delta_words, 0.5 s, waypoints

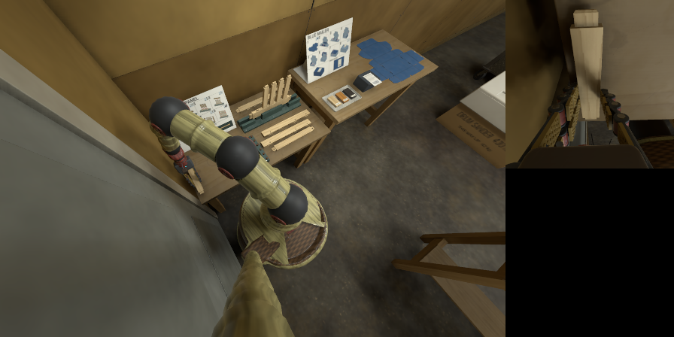R -348 998 337, 21 91 -35, 85 0 53, 33. Base. Camera 1040, 1 92 39, 100 -1 0

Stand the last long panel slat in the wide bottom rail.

R right 86 up 65 away 107 tipaway 17 ccw 3 tipleft 11 close 9 B500500500
